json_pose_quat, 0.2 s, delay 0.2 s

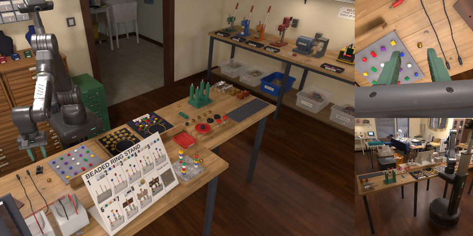R 464 -332 237, 0 0 -100, -38 -93 0, 40. Base. Camera 1544 -486 1065, -60 57 -56, 68 73 1
{"arm": {"position": [0.464, -0.332, 0.237], "rotation": [0.001, -0.981, 0.192, 0.000], "gripper": 0.040}, "base": [0.000, 0.000, 0.000]}

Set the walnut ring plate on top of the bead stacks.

{"arm": {"position": [0.460, -0.350, 0.225], "rotation": [0.002, -0.980, 0.201, 0.000]}}
